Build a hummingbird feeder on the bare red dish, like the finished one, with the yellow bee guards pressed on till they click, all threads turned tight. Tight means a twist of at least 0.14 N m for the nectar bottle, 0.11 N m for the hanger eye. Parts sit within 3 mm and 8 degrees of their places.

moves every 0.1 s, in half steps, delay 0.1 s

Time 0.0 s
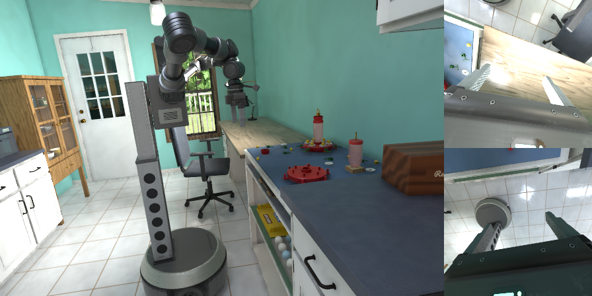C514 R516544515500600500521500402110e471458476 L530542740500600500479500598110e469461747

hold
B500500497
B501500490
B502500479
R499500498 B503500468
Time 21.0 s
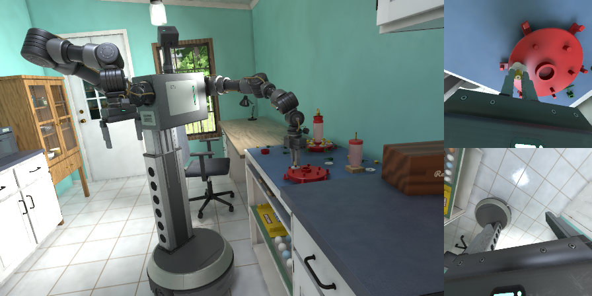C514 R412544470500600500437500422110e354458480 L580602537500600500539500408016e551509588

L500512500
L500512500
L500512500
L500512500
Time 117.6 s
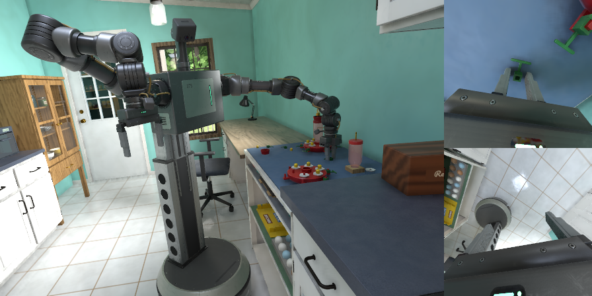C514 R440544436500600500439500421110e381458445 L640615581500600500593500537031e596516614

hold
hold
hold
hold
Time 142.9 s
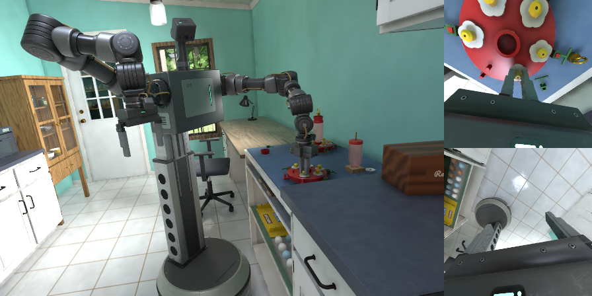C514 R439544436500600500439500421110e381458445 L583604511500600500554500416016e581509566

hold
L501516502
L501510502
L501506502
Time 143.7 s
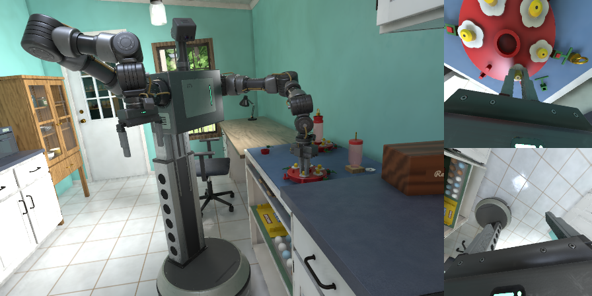C514 R440544436500600500439500421110e381458445 L583604511500600500554500416016e581509567

L500496500
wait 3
L500500500
L500502500500500500512
hold
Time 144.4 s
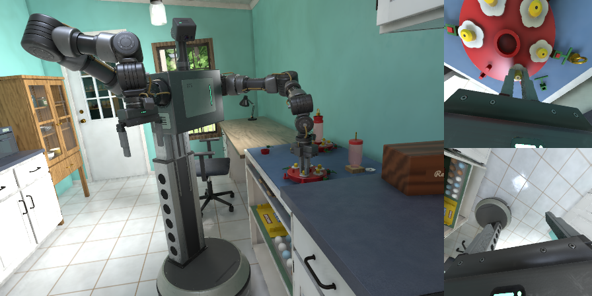C514 R440544436500600500439500421110e381458445 L583604511500600500554500416016e582509567

hold
hold
L498498501
L499482503
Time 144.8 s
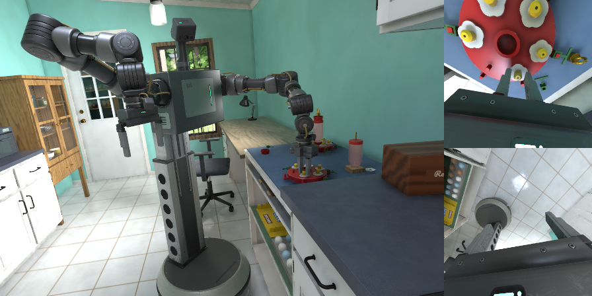C514 R440544436500600500439500421110e381458445 L583604511500600500554500416028e581509567

L501462508
L507452541500502500500e526458541
L509458577
L515474600500504500500
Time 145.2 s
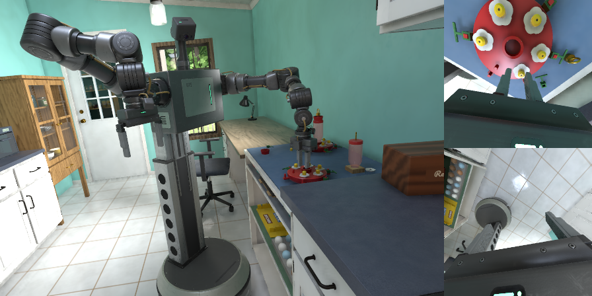C514 R439544436500600500439500421110e381457444 L583596516500600500554500416028e584505570

L515494611
L517504615
L516510613500502500500
L514512614503504501500
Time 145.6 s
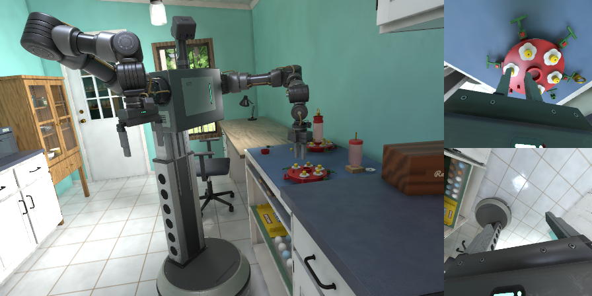C514 R440544436500600500439500421110e381457444 L586595539500600499552499415028e593502591

L513510612e518498603
L514510614500502500500e512494608
L514510614500502500500
L516510613500504500500
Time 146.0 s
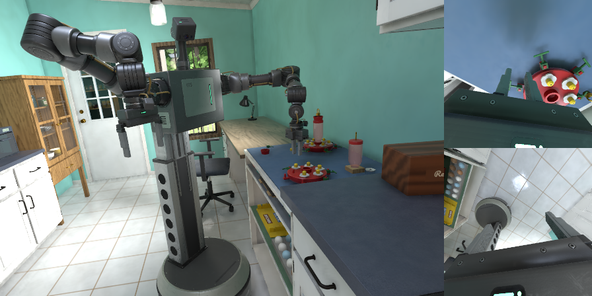C514 R440544436500600500439500421110e381458444 L589597562500600499550499414028e597502614

L515512616
L516510613
L516510613500502500500
L514512614
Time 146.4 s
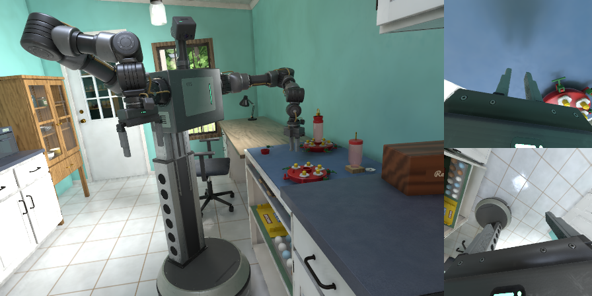C514 R440544436500600500439500421110e381457444 L592599586500600499549499413028e595503638

L513510612503504501500
L514510614
L515510611500502500500
L514510607500502500500
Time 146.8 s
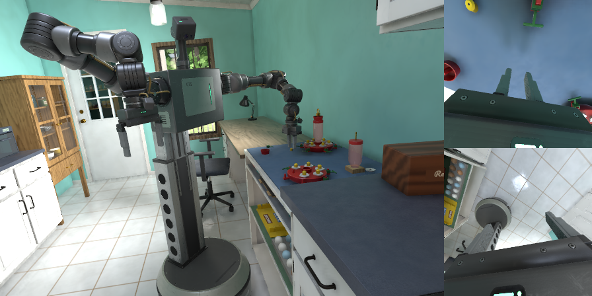C514 R440544436500600500439500421110e381457444 L595602610500600500547500412028e588505660

L513510601
L513508586500502500500
L510506568
L506504545
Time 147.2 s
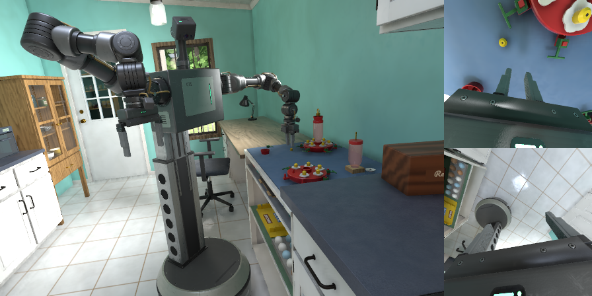C514 R440544436500600500439500421110e381457444 L598604629499600499546500411028e577506677

L504502529502500499500
L502500514
hold
hold
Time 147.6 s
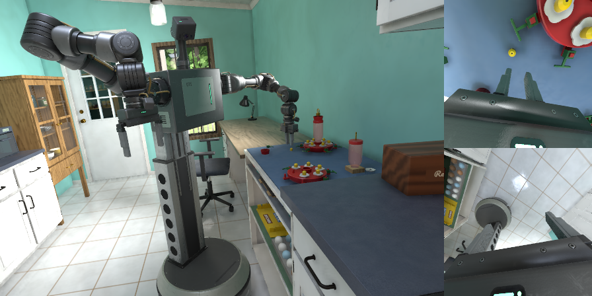C514 R440544436500600500439500421110e381457444 L598604635500600500545500411028e573506682

hold
R500496500 L500496500
R500482500e500482500 L500482500e500482500
R500464500e500464500 L500466500e500464500
R500452500e500452500 L500452500e500454500
R498448501e499452503 L500448500e498454501
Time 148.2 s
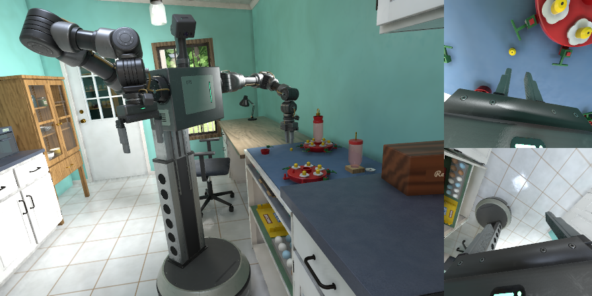C514 R440540436500600500439500421110e381453444 L599600635500600500545500411028e573503682

R500450500e499452503 L500450500e499454503
R500458500e500458500 L500460500e500456500
R500476500e502470495 L500476500e503466497
hold
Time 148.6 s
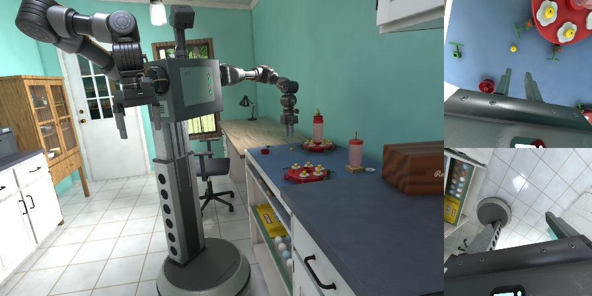C514 R440530436500600500439500421110e381444445 L598590635500600500546500411028e573493682

hold
hold
hold
hold
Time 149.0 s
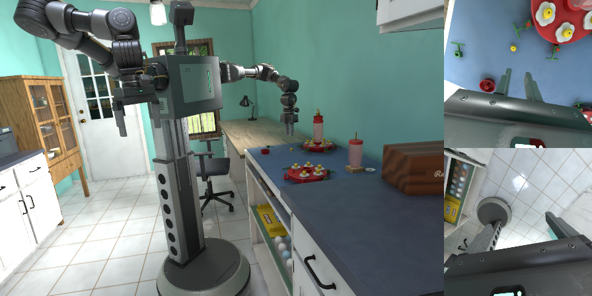C514 R440529436500600500439500421110e381442444 L599589635500600500545500411028e573491682

B500500499
B500500493
B500500481
L499498498 B500500466
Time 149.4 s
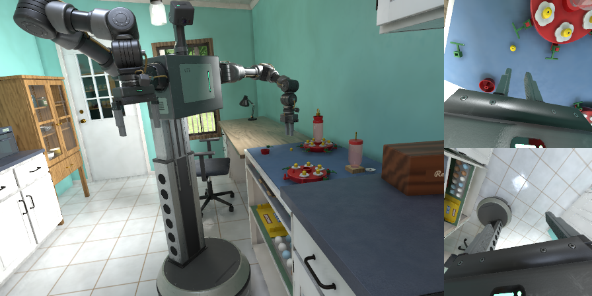C514 R438529437500600500438500422110e378442446 L599589633500600500544500410028e576491679

R497500499 L498498496 B500500454
R495500498 L498498496500502500500 B500500444
B500500435
L499500498 B500500430
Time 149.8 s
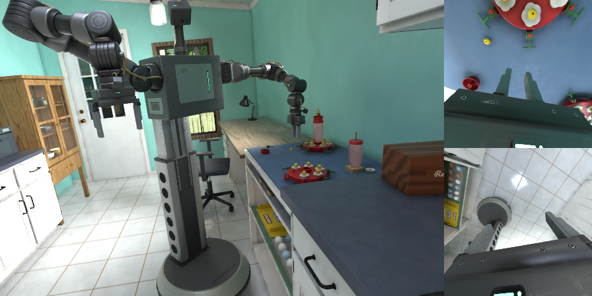C514 R420529439500600500429500430110e363442455 L605589613500600500532500405028e586491663

R498500501 B500500428
B501500427
B501500428
B500500434
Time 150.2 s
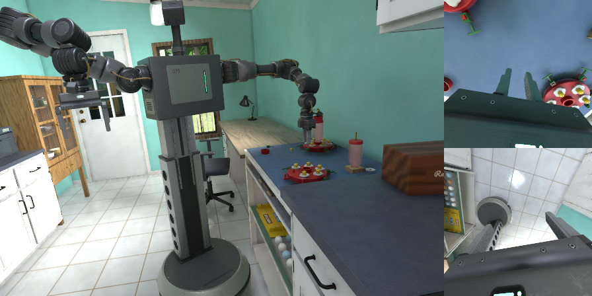C514 R390529449500600500415500447110e338442477 L609589578500600500510500401028e602491631

B500500441
L501498502 B500500452
R503498501 B501500464
B501500477
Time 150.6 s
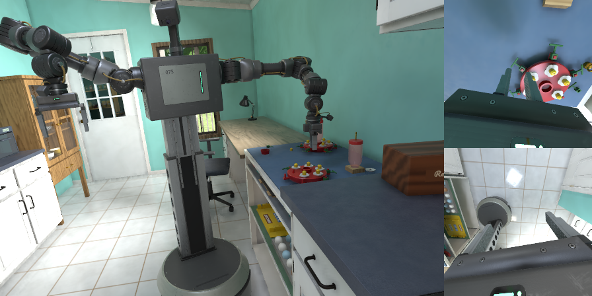C514 R367529462500600500407500464110e321442499 L606589548500600500492500400028e609491602

L503502501 B501500490
R504500498 L502502504 B506500498
B516500501
B529500499
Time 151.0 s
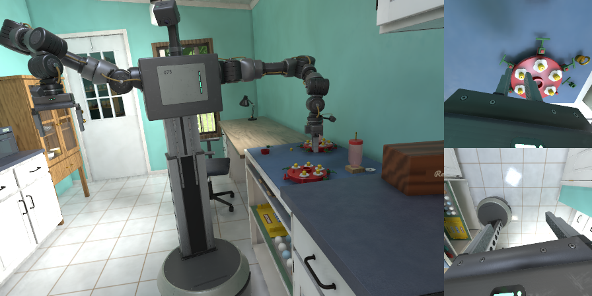C514 R363529464500600500405500468110e319442503 L605589542500600500488500401028e610491595

B540500497
B550500497
B557500497
L501500497 B562500498
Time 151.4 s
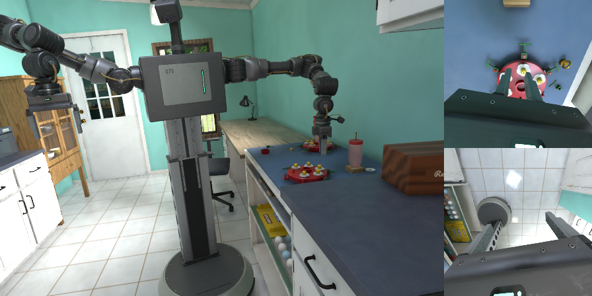C514 R369529449500600500405500467110e324442487 L611589527500600500488500401028e615491580

B563500498
B560500499
B557500499
B550500499
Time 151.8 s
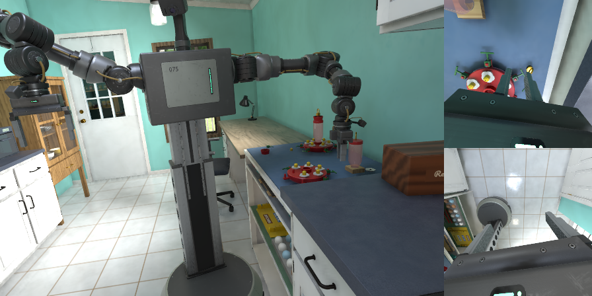C514 R378529422500600500405500468110e333442461 L620589500500600500488500401028e624491553

B542500499
B531499499
B520499499
B507500503
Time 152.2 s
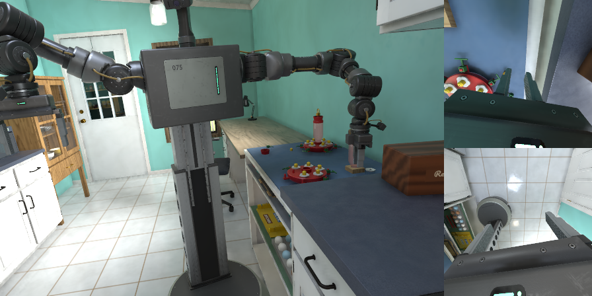C514 R384530404500600501405500468110e339442444 L626589481500600500488500401028e631491535

B500500515
B499500532
R503498503 L501500506 B500500545
L504502500500498500500 B500500545
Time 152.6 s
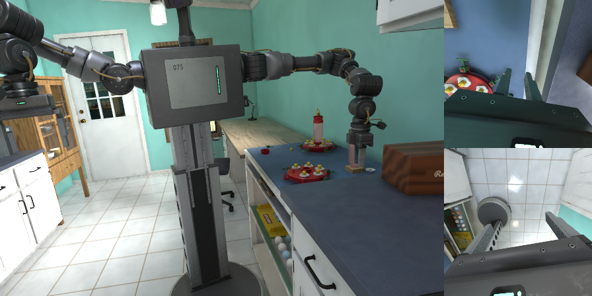C514 R388529400500600500407500464110e342442437 L627589486500600500491500400028e630491539

B500500532
B500500514
R492500501 L495496498
hold
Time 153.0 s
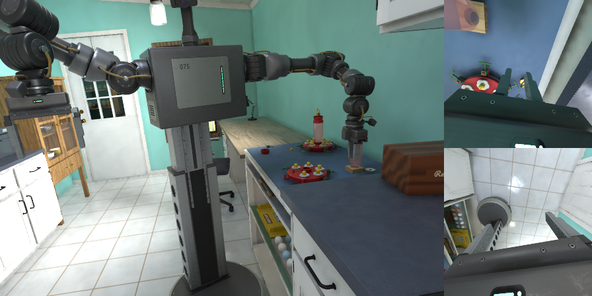C514 R401529392500600500411500455110e351442425 L630589502500600500502500400028e627491555

hold
R502500499
hold
L501502502
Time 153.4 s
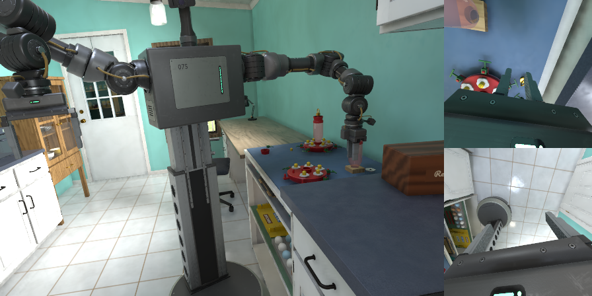C514 R400529392500600500410500455110e351442425 L629589501500600500502500400028e627491555

hold
hold
hold
hold
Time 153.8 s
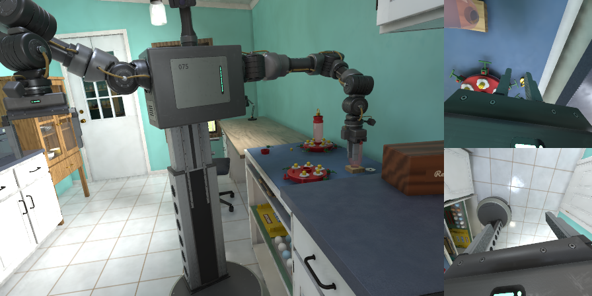C514 R400529393500600500410500455110e351442425 L629589501500600500502500400028e627491555

R502504499 L502506499
R500518500e500518500 L500520500e500518500
R498536501e500536500 L498536501e500536500
R500550500e499548498 L498548501e500546500
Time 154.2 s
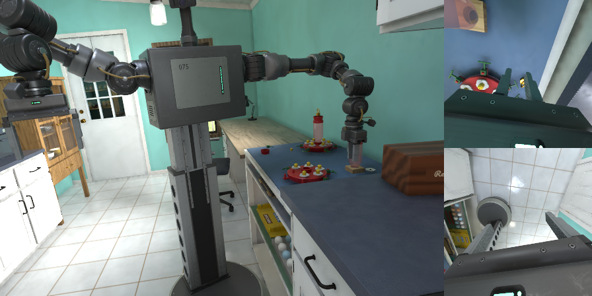C514 R400531392500600500410500455110e351443425 L630591501500600500502500400028e627493554

R500552500e500550496 L500552500e501546497
R500548500e499546498 L502548499e501544497
R500538500e501540502 L500538500e500542500
R500522500e501530506 L500522500e498536505
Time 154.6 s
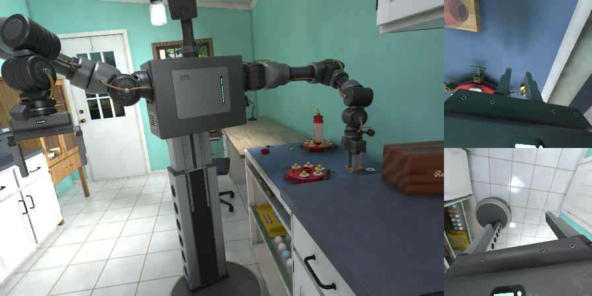C514 R400541392500600500410500455110e350453424 L630601501500600500502500400028e627502554

Re502514506
hold
hold
R500502500
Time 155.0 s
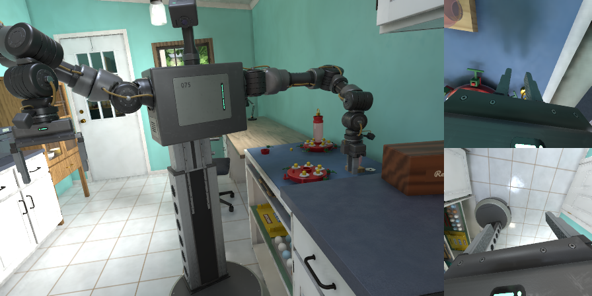C514 R400544392500600500411500455110e351457425 L630604501500600500502500400028e627507555

hold
L503500501500500500524
L518494505
L539486514
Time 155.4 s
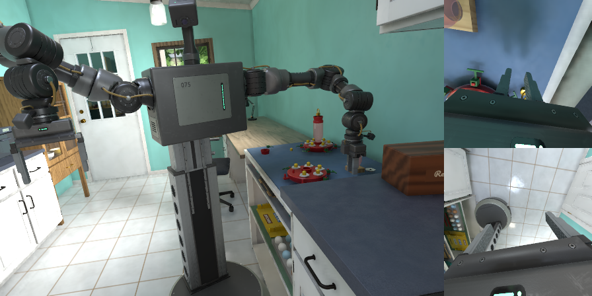C514 R400544392500600500410500455110e351457425 L630604501500600500502500400028e627507555

L566476522500502500500
L589468529500504500500
L600466535500504500500
L602470539500504500500
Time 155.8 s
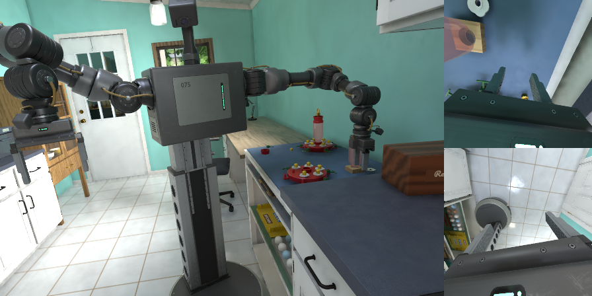C514 R400544392500600500410500455110e351457425 L642599505500600500500500400052e626506558

L601474543500504500500
L598482549
L578504560501504497500
L558528569
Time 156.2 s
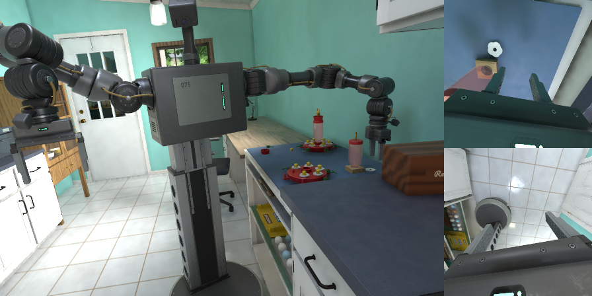C514 R400544392500600500410500455110e351457425 L663594515499600500498500400052e626505558

L531542563
L514546546
L505538526500502500500
L500526511
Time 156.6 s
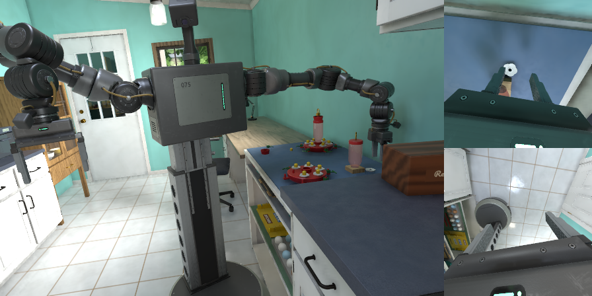C514 R400544393500600500410500455110e351457425 L671601527500600500497500400052e626507559

L501516502
L500510500
L500506500
L500504500
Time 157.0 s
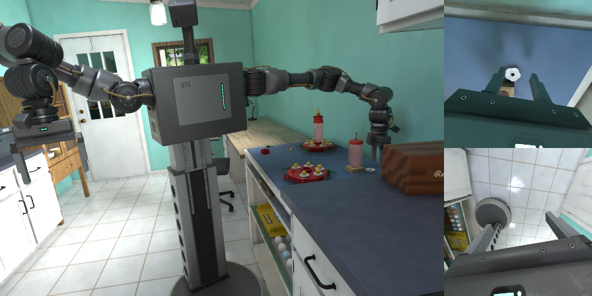C514 R400544392500600500410500455110e351457425 L671605528499600500496500400052e626508558

hold
hold
hold
L487508506501500513500e508498479
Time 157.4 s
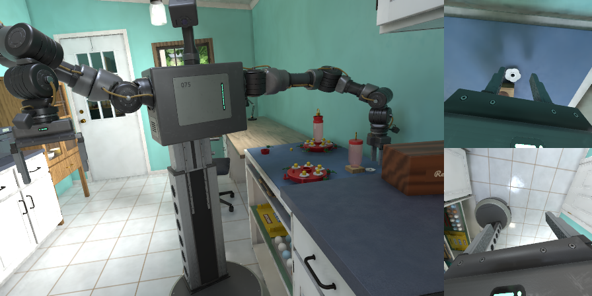C514 R400544392500600500410500455110e351457425 L671606528500600500496500400052e626508558

L476518510502498525500
L472522510503498532500
L472524510503500532500
L483524505501500522500
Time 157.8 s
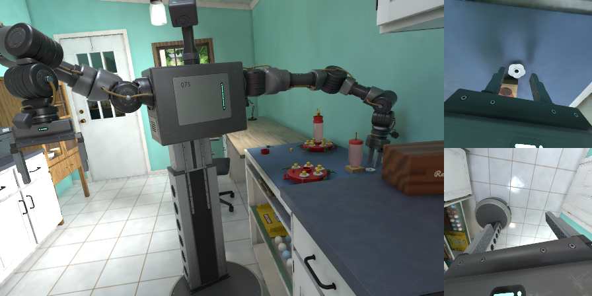C514 R400544392500600500410500455110e351457425 L667610530482598501497500400052e628509551

L493526503
L498522501
L500516500
hold
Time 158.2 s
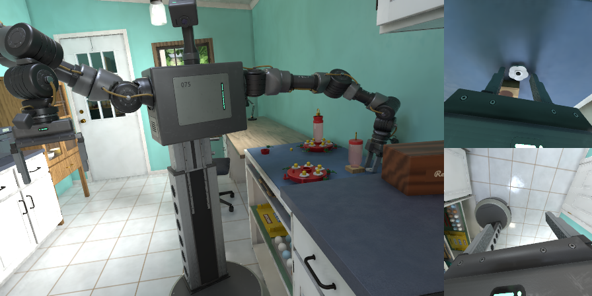C514 R400544393500600500410500455110e351457425 L665615531476597501496500400052e629514543

hold
L500500500
L500500500500500500480
hold
hold
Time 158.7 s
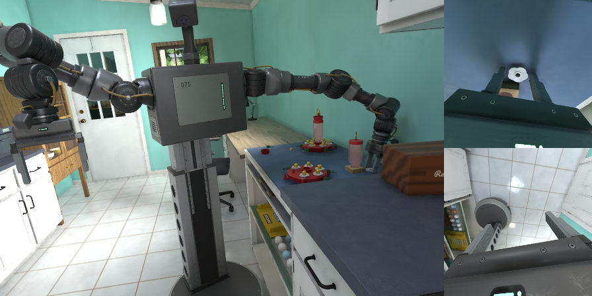C514 R400544392500600500410500455110e351457425 L665615531476597501497500400052e629514542

hold
hold
hold
L504498500500500500495
L510494498
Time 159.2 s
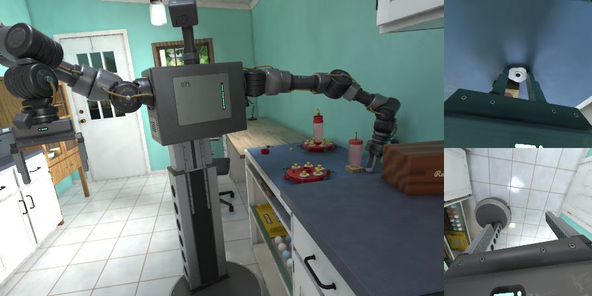C514 R400544392500600500410500455110e351457425 L665615530476597501497500400036e629514542

L520494496
L529498492
L530502494
L524500496
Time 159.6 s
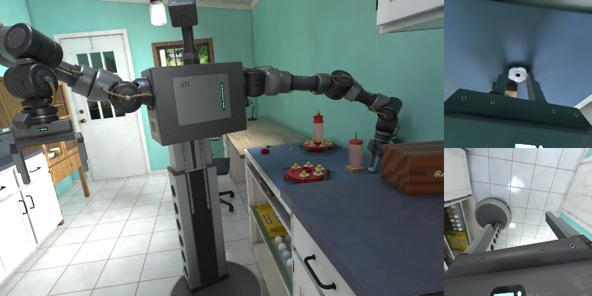C514 R399544392500600500411500455110e351457425 L668615530478597501498500400036e630516539

L524500500500504504511
L522500501
L508510499501500502500
L506508499
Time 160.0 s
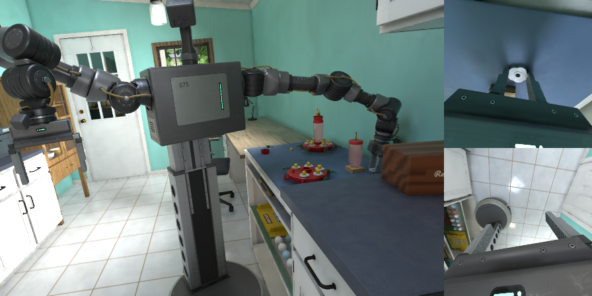C514 R398544393501600500411500455110e351457425 L668615529479598500499500400039e629517538

hold
L499506503500506511489
hold
R508498499 L497506503500504511500
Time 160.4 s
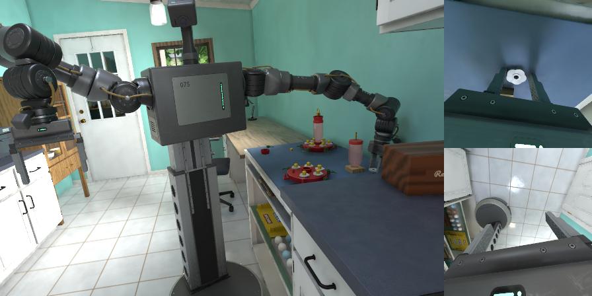C514 R399544392500600500410500455110e351457425 L669616529483598500501500400047e629515542

L496504502
L494504502
L493504503
L490502502
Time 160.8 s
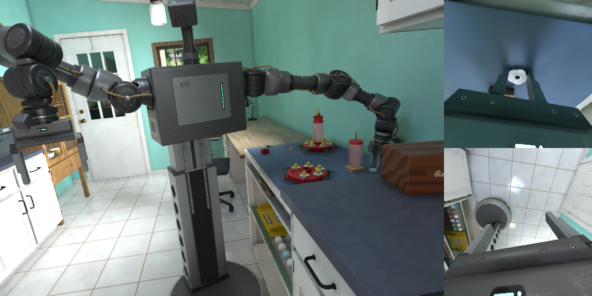C514 R400544392500600500410500455110e351457425 L669616529483598500500500400037e629515542

L492502501499502509495
hold
L496502500501500506494
hold
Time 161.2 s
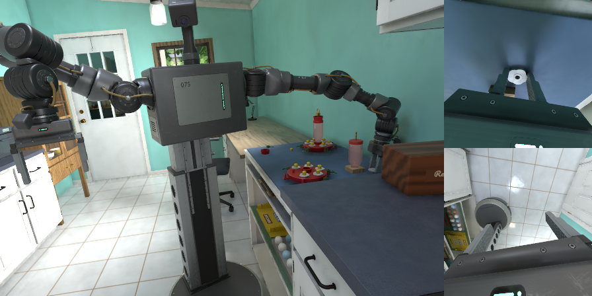C514 R400544392500600500410500455110e351457425 L669616529480598500499500400037e629515542

L500504500500500500500
L501502502500500496500
L504500500500500489500
L509500501501500487500
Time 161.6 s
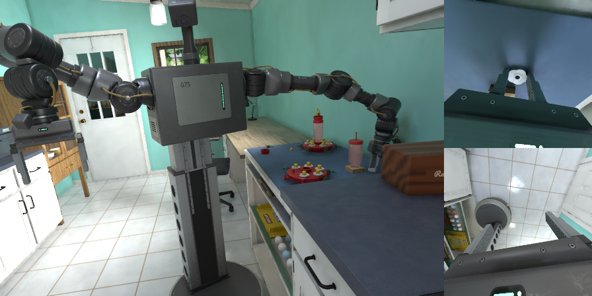C514 R400544392500600500410500455110e351457425 L668616529480598500499500400036e629515542

L510498498499500487512
L507500497501500491500
hold
hold
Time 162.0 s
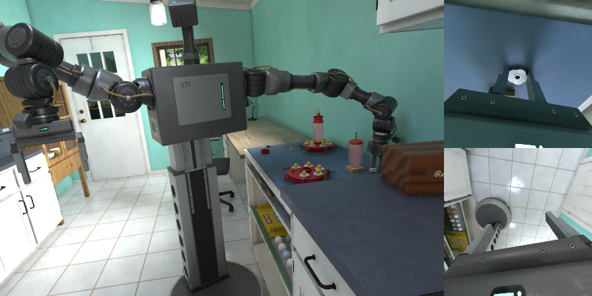C514 R400544392500600500411500455110e351457425 L670616529488599501499500400040e629513547

L498500501499500498500
L496502502499500492500
L494502502499500487500
L494502501500500489500
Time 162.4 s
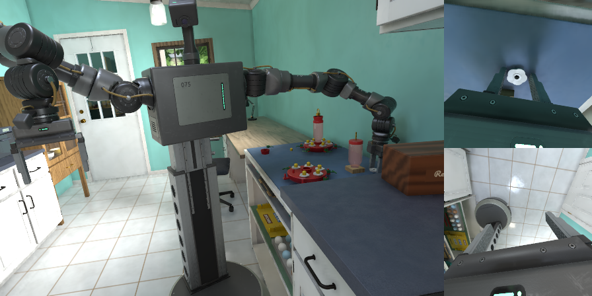C514 R400544392500600500410500455110e351457425 L670616529491600500499500400048e628512550

hold
hold
hold
L502500499498500496500
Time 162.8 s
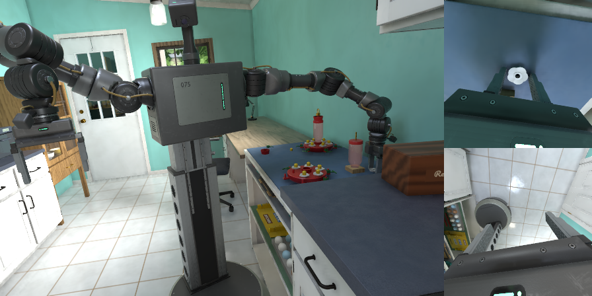C514 R400544392500600500410500455110e351457425 L669616529496600500499500400048e627511554

L503500501499500492484
hold
hold
hold
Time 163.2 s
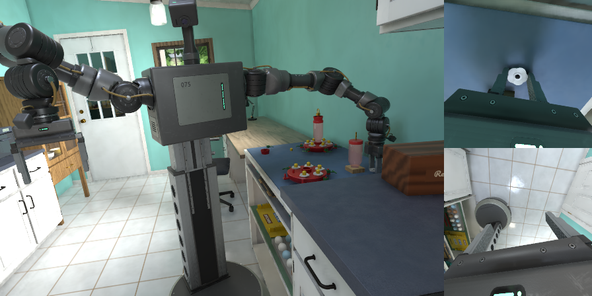C514 R400544392500600500410500455110e351457425 L669616529499600500499500400036e627511556

hold
L500500500500502500495
hold
hold
